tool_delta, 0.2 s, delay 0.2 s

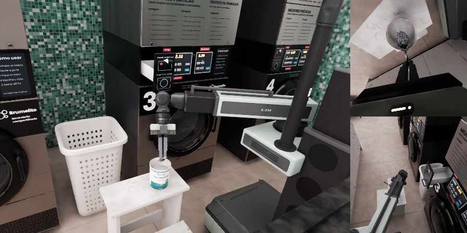R -3 627 888, 8 86 -50, 99 0 15, 7. Camera 1331, 4 43 90, 100 -8 0

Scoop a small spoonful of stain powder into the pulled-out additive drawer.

R499500498500498500494
